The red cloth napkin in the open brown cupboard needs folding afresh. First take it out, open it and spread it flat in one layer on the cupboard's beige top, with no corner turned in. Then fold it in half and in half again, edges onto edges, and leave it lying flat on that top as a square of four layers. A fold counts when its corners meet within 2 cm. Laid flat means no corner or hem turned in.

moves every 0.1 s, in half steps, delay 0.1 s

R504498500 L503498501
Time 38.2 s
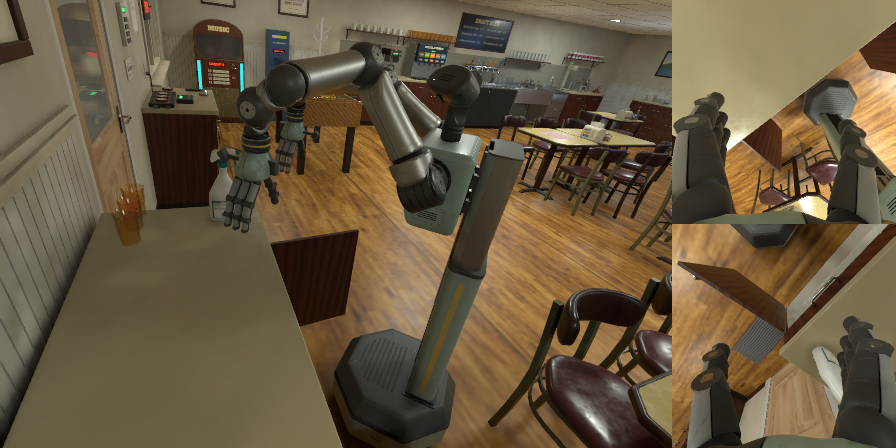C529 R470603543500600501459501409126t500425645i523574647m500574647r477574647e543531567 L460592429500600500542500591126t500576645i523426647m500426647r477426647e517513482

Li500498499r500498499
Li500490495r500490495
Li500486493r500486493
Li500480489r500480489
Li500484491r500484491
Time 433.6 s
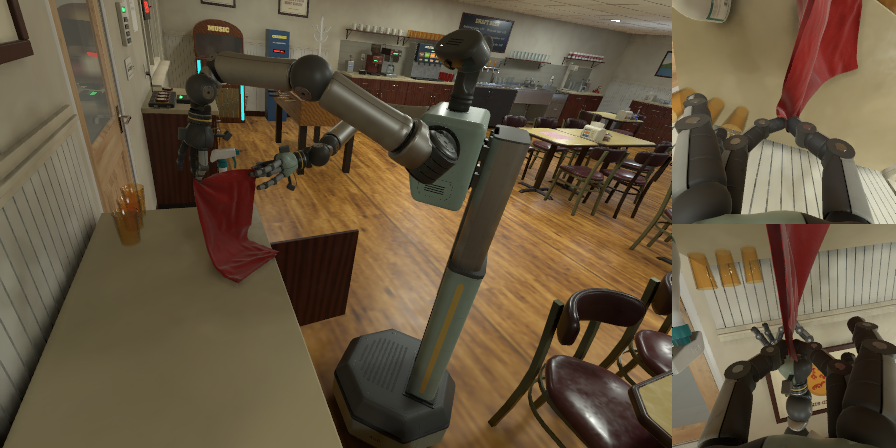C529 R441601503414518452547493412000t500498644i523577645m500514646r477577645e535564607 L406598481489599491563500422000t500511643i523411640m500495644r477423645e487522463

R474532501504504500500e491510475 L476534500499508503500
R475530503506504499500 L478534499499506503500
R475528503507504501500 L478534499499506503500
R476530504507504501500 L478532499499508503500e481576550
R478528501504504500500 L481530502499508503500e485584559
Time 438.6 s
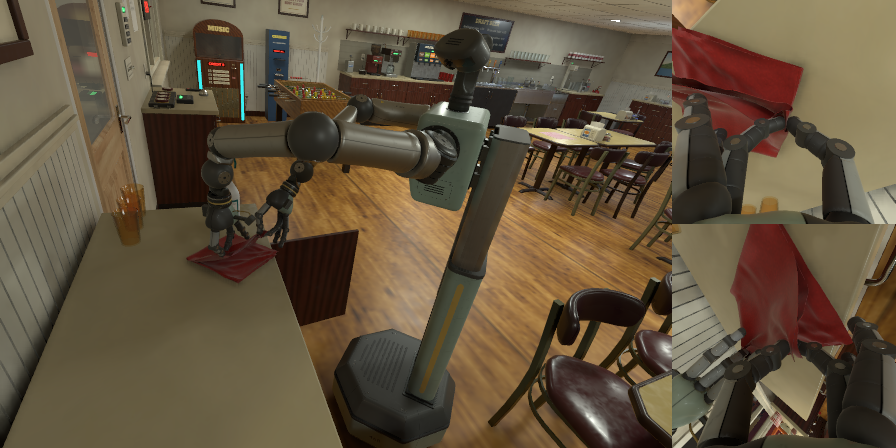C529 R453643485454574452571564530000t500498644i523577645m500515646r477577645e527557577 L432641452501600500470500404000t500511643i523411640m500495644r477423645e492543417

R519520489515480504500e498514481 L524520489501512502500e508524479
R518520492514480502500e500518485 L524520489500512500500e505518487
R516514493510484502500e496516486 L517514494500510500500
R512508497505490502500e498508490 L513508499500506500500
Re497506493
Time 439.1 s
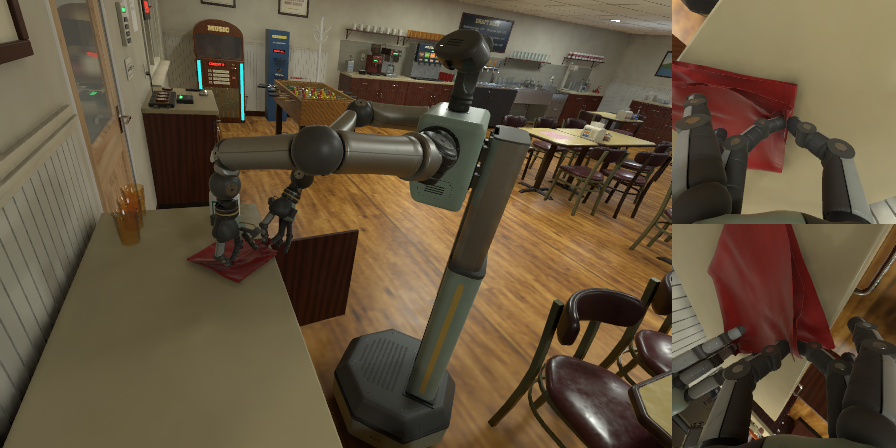C529 R457648482459578453562561548000t500499643i523577645m500515646r477577645e526560574 L437647449501600500460500408000t500511643i523411640m500495644r477423645e494547412

L504498500
hold
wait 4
L501496502
hold
hold
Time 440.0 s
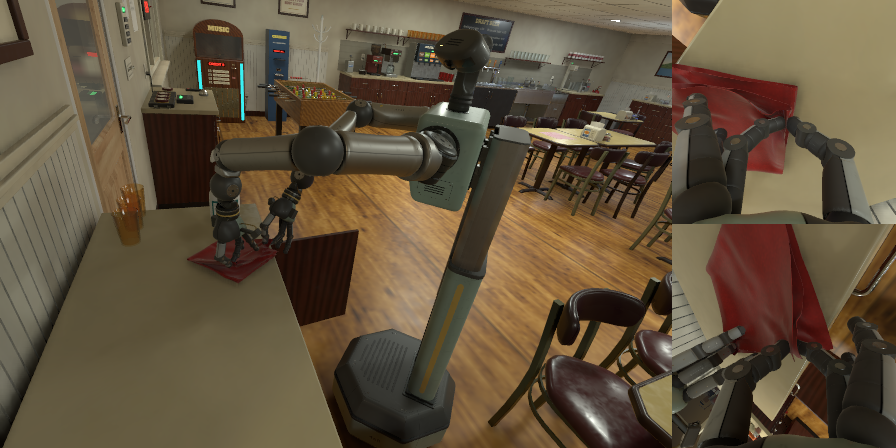C529 R458649482459579453562561549000t500499643i523577645m500515646r477577645e526560573 L437647449501600500460500408000t500511643i523411640m500495644r477423645e495547412

R504498500501500502500
R506504499503496503500 L506506499502502499500
R511508500503494503500e498518496 L510512498504504498500
R511510500503492503500e501522502 L510516498504504498500
R513512499502492504500e502520504 L511516500504504500500
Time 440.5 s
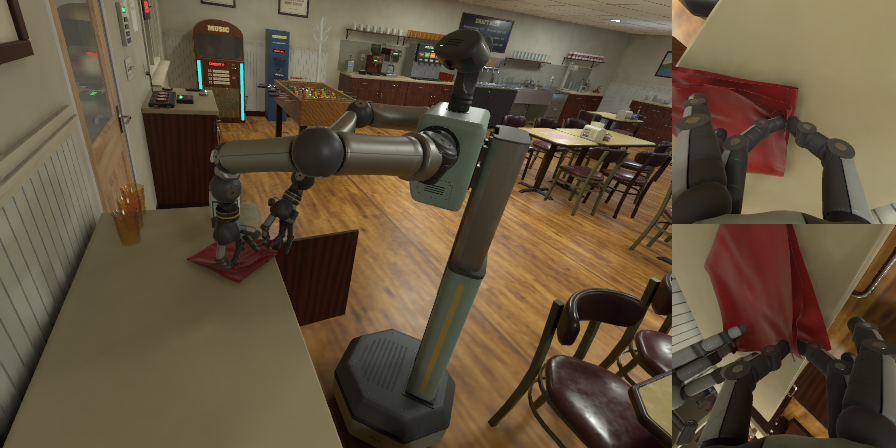C529 R458650482459579454560561552000t500499643i523577645m500515646r477577645e526561573 L438648449501600501459502409000t500511643i523411640m500495644r477423645e495548411

R511510500502492504500e501514497 L512514501506504499500e503522492
R513510499503492503500 L513516499505504498500
R512510497503492503500 L512516497504506498500
R510508498503492503500 L508512499504504500500
R507506501 L509508500502502499500
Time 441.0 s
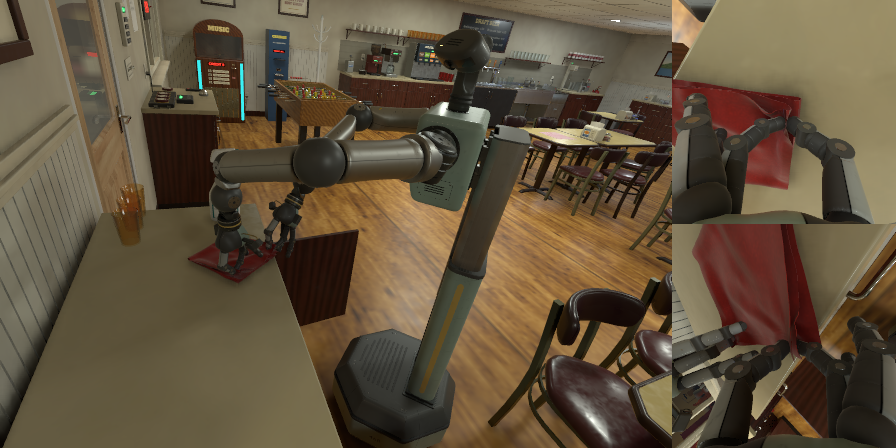C529 R461653481461579453554561558000t500499643i523577645m500515646r477577645e527564574 L440653449503600505455506411000t500511643i523411640m500495644r477423645e496552409

hold
hold
hold
R503496501t500521486i500503499m500464479r500503499 L499498498
R503494501t500506495i500511495m500478490r500510495 L498498496
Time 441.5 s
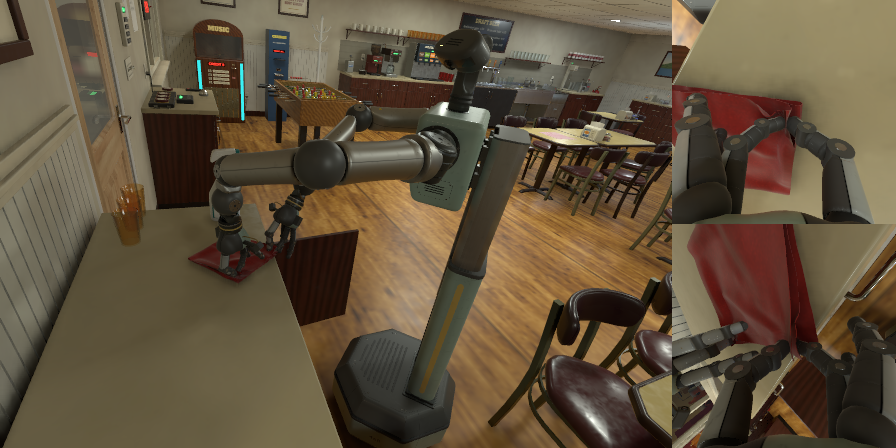C529 R461654481461579453552561559000t500499643i523577645m500515646r477577645e527564574 L441655449504600506454507411000t500511643i523411640m500495644r477423645e496553408

Rt500488501i500520488m500497499r500518490 L501498497
Rt500481502i500518488m500505501r500517489
Rt500480501i500515489m500507501r500513491
Rt500485501i500509493r500510493
Rt500494500m500503501r500507495
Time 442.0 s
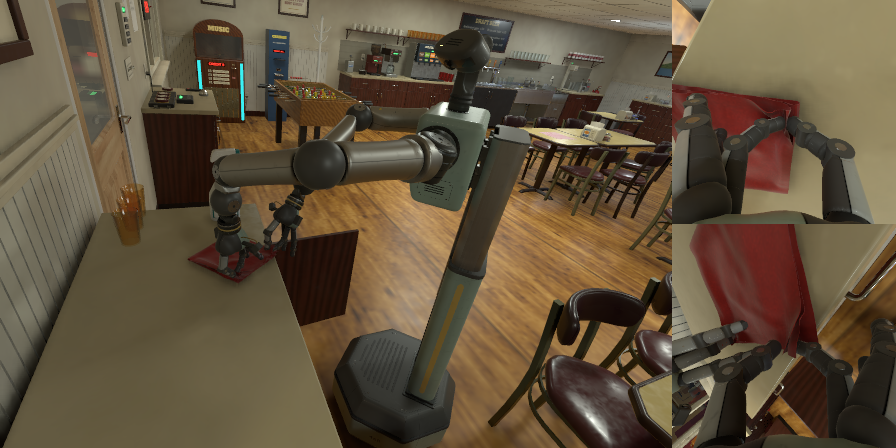C529 R461654481461579453552561559013t500485645i523597633m500516646r477595634e526564574 L440655448503600506454507411000t500511643i523411640m500495644r477423645e496553408

R507498506
R512496517t500501500i500501499
R516496526499500503500
R519496529
R522492530500500500500
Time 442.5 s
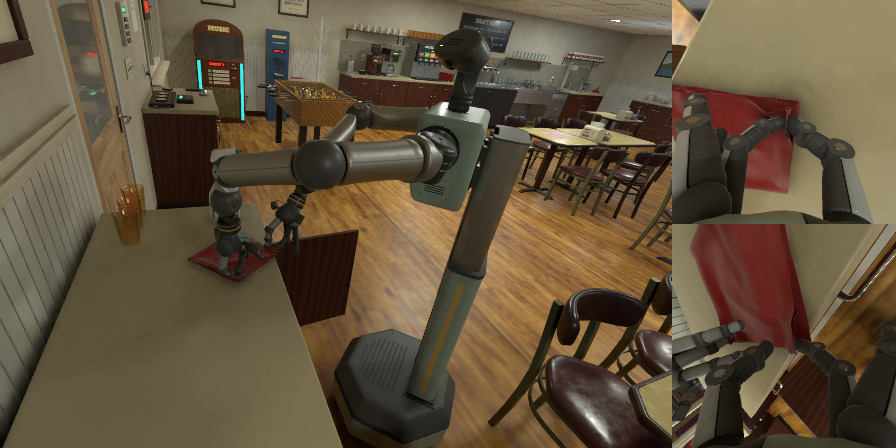C529 R463653484461579453552562559023t500479645i523602629m500519647r477603629e527563577 L440655448503600506454507411000t500511643i523411640m500495644r477423645e496553408

R523484531
R523480531
R523480531
R519484522
hold
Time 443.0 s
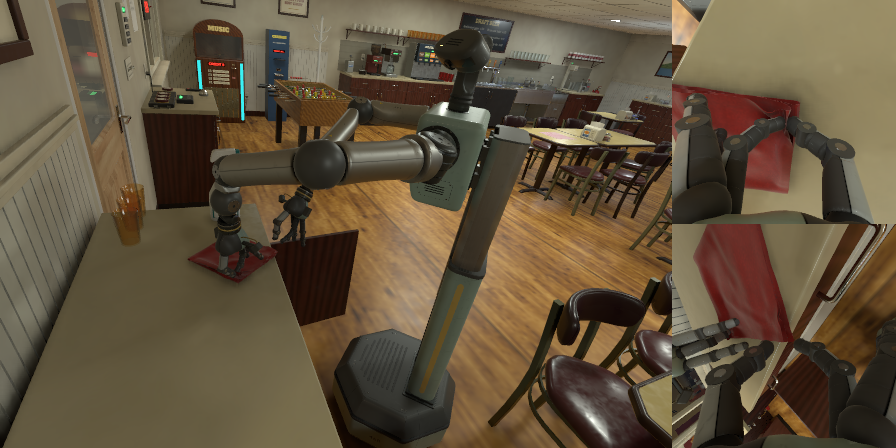C529 R468650492461579453552562559022t500479645i523602629m500519647r477603629e528559587 L440655448503600506454507411000t500511643i523411640m500495644r477423645e496553408

hold
hold
hold
R503498503
hold
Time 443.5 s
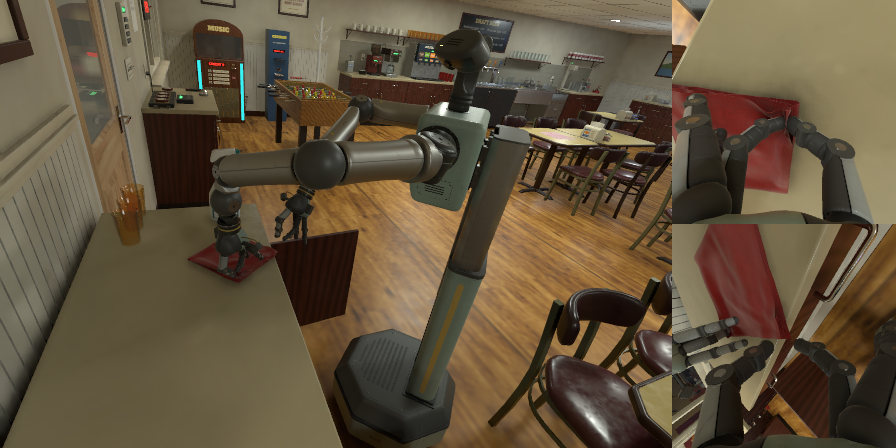C529 R469649493461579453552561559022t500479645i523602629m500519647r477603629e529559589 L440655448503600506454507411000t500511643i523411640m500495644r477423645e496553408

Lt500479488i500499499m500530480r500497499
Lt500491495i500494496m500513492r500489495
Lt500506501i500488491m500492501r500480488
Lt500511502i500489491m500484503r500482488
Lt500513502i500491492m500482503r500485489
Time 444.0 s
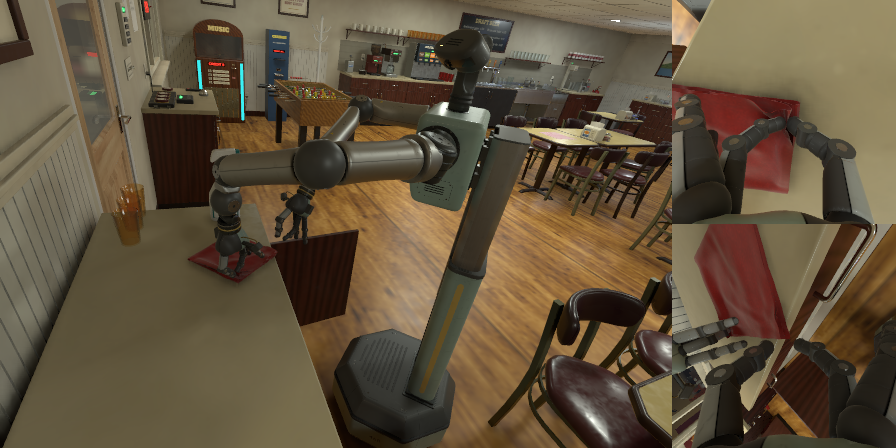C529 R469649493461579453552561559022t500479645i523602629m500519647r477603629e529559589 L440655448503600506454507411002t500512643i523404635m500493643r477410638e496553408

Lt500510502m500487503r500491493
Lt500504501m500495501
Lt500501500
hold
hold
L503480501
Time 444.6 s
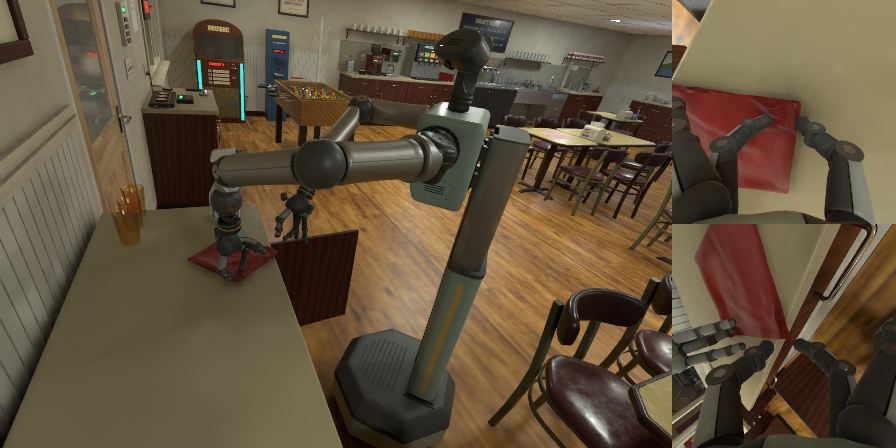C529 R469649493461579453552561559022t500479645i523602629m500519647r477603629e529559589 L440655448503600506454507411027t500523645i523398629m500478647r477398630e496553408

L503462501
L504450500
L504452500
L502456499
L502462499
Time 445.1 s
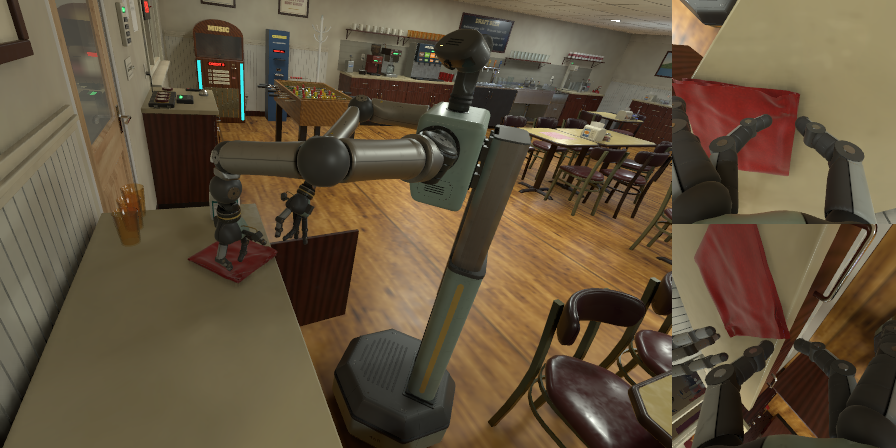C529 R469649493461579453552561559022t500479645i523602629m500519647r477603629e529559589 L440645448503600506454507411027t500522645i523398629m500478647r477398630e498550407

L504476500
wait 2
L503498501
Lt500501500
Lt500513503m500488503
Lt500541502m500462502
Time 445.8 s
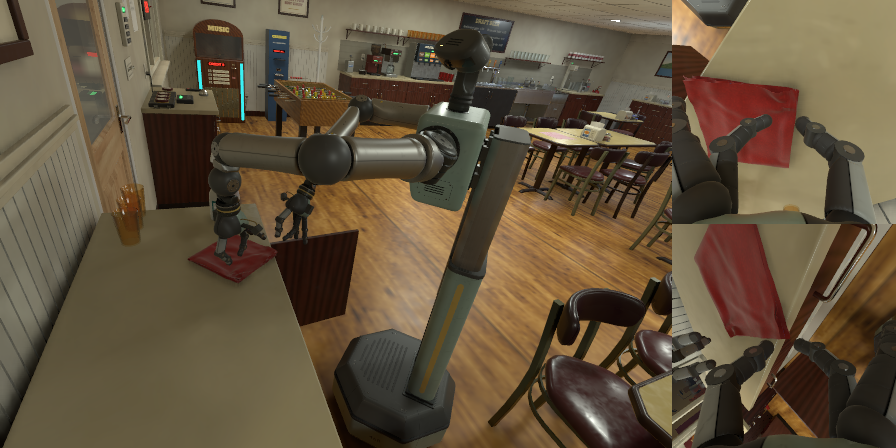C529 R469649493461579453552561559022t500479645i523602629m500519647r477603629e529559589 L440641448503600506454507411027t500523645i523398629m500478647r477398630e498549406

Lt500561492m500435491r500500499
Lt500568480m500437485
Lm500460485
Lt500528483m500474484
Lt500512490
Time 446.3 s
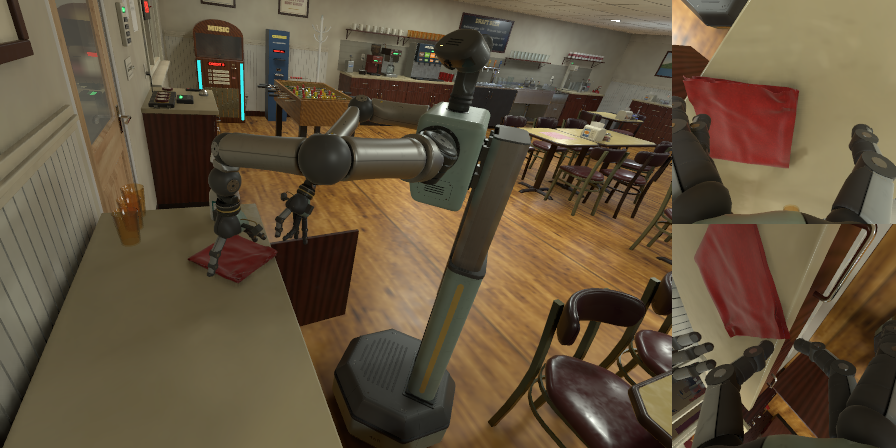C529 R469649493461579453552561559022t500479645i523602629m500519647r477603629e529559589 L440641448503600506454507411126t500593634i523398629m500409637r477398629e498549406

Lt500506495m500491493
Lt500506495
R507496506 L501500506500506500500t500505496
R513496514498500501500 L498502514500512500500
R519494522496500502500 L495504524499518503500
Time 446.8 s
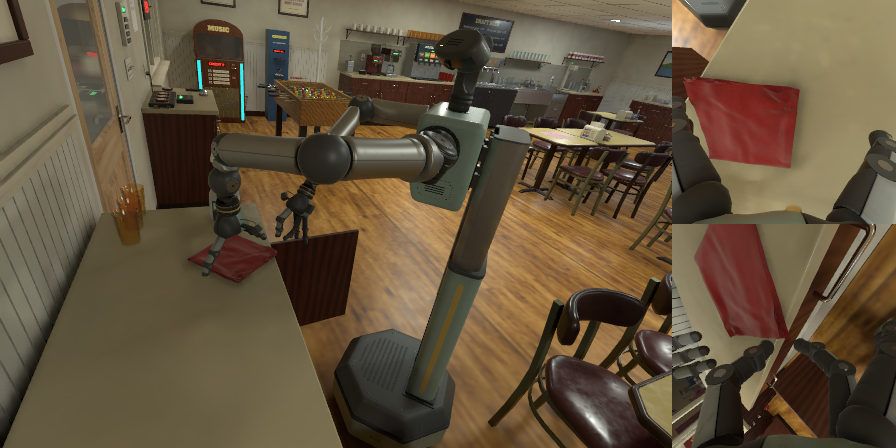C529 R470649494461579453552562559022t500479645i523602629m500519647r477603629e529559589 L440641449504600506452507413126t500602626i523398629m500398629r477398629e498549407

R523492527497500503500 L494506531499524503500
R524490529497500503500 L493508534499528503500t500500499
R527490530495500502500 L491508533499528503500
R527492530495500502500 L491508533499528503500
R526492528497500503500 L491508535499528503500e478490538
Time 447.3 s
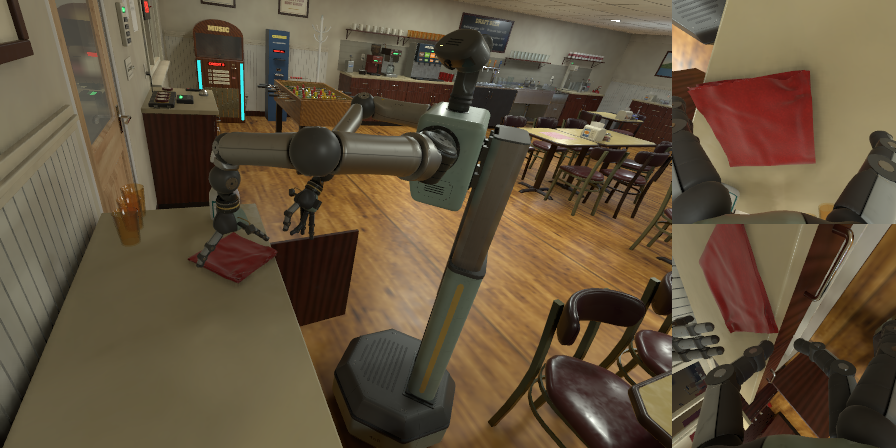C529 R475647501459576450551565557022t500479645i523602629m500519647r477603629e532558599 L437644457503600504433505426126t500602625i523398629m500398629r477398629e493548413

R527490530497500503500 L491510535499530503500
R525490531496500502500 L491508535499528503500
R525492531496500502500 L493508534499528503500
R525492531497500503500e517496532 L492508532499528503500
R527492530497500503500e519494533 L491508533499528503500
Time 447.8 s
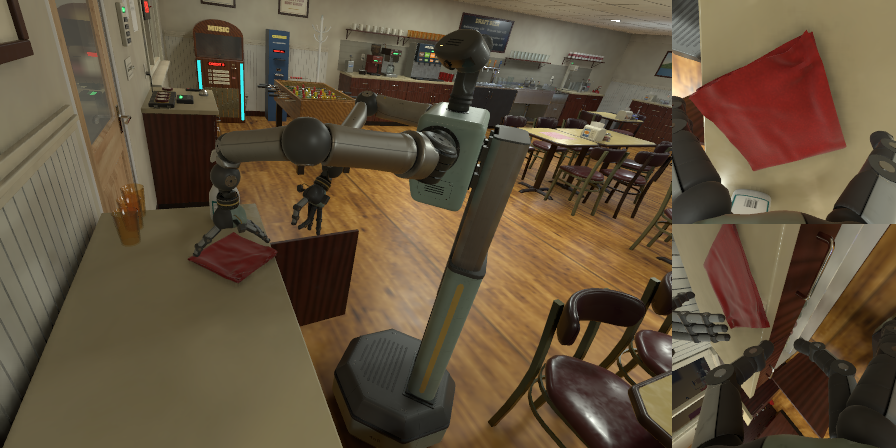C529 R481645509457574448549568555022t500479645i523602629m500519647r477603629e536557610 L434647466502600502415503447126t500602625i523398629m500398629r477398629e488547422

R526490528495498502500e523494536 L491508535499528503500
R525492526e522502534 L494510531499528503500
R522492525497500503500e520502530 L493510527499524503500e486512528
R516494517 L496518520499516503500e486522524
R510498508 L500530509498508501500
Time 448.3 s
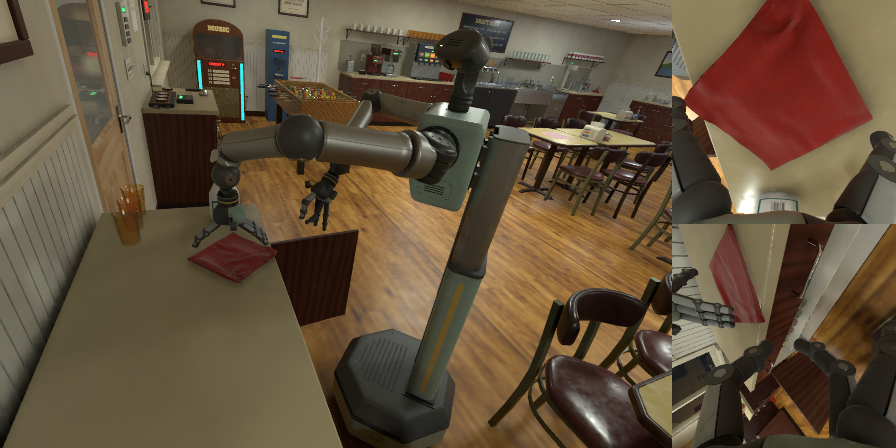C529 R487643516455571445547571553022t500479645i523602629m500519647r477603629e542556619 L431650474501600501405501469126t500602625i523398629m500398629r477398629e485548430

R503498503 L502534504
L503534501
L503520501
hold
L504498500
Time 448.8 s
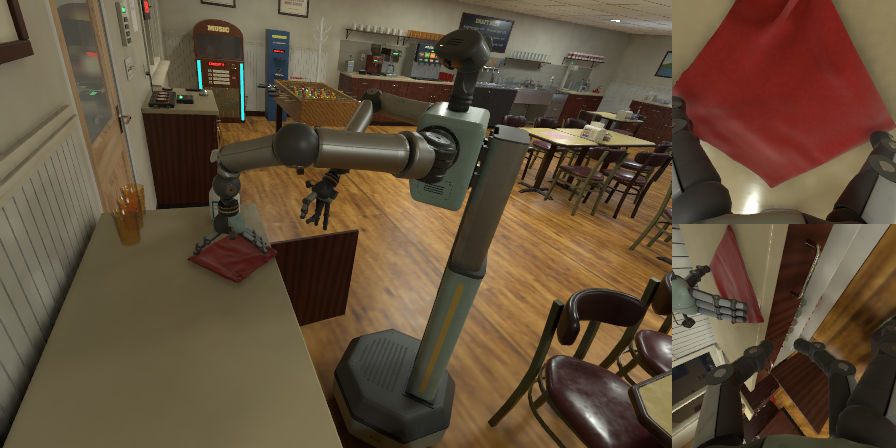C529 R487643517455571445547571553022t500479645i523602629m500519647r477603629e543556620 L431658474501600500404501471126t500602625i523398629m500398629r477398629e483553433

hold
hold
R503498501 L504502500
L504506500
L505508498
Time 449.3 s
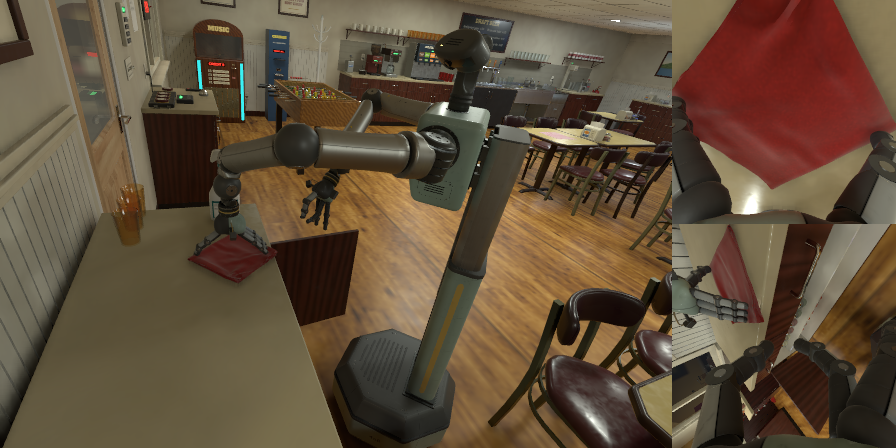C529 R487643517455571445547571553022t500479645i523602629m500519647r477603629e543556620 L431659474501600500404501471126t500602625i523398629m500398629r477398629e483553432

L505506498
hold
L503500501
hold
hold
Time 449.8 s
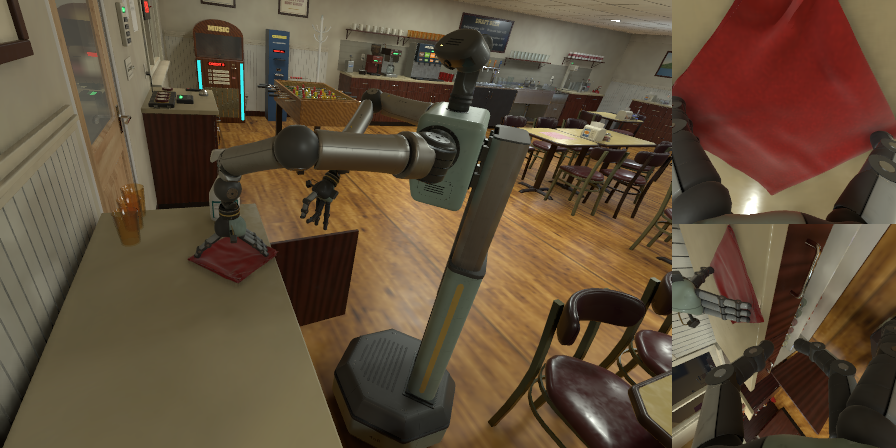C529 R487643517455571445547571553022t500479645i523602629m500519647r477603629e543556620 L431661474501600500404501471126t500602625i523398629m500398629r477398629e483554432

hold
L503498501
L503500501
L504504500
L504504500
L503504501
L503504501
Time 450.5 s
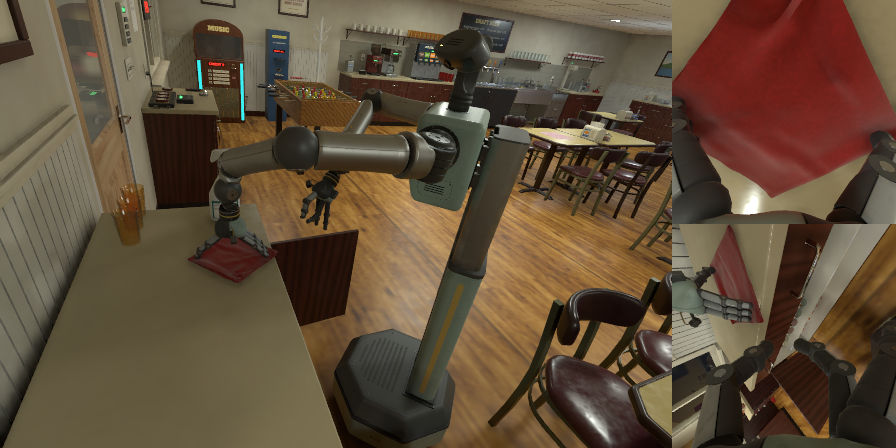C529 R487643517455571445547571553022t500479645i523602629m500519647r477603629e543556620 L431662474501600500404501471126t500602625i523398629m500398629r477398629e483554432

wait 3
L503500501
L503502501t500501500
Li500501499r500499499
L504502500
hold
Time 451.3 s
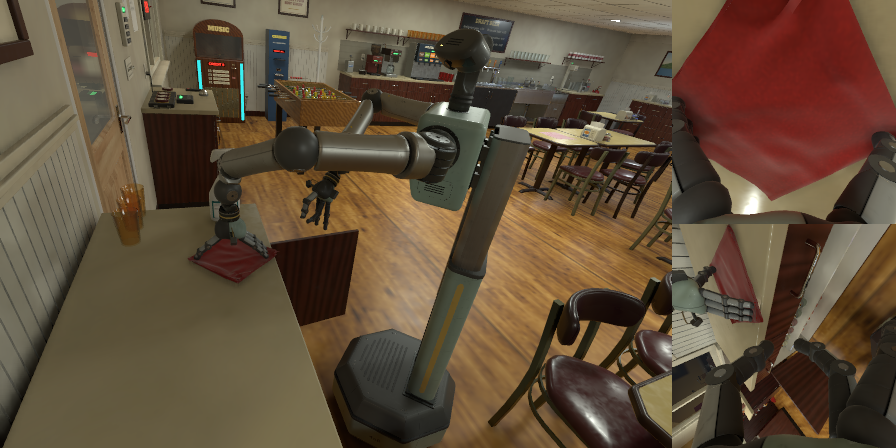C529 R487643517455571445547571553022t500479645i523602629m500519647r477603629e543556620 L431662474501600500404501471126t500604624i523398629m500398629r477398629e483555433

Lt500499501
Li500497497
Lt500498501
L500504500i500496496
L494502496501500502500
L488502492i500496496
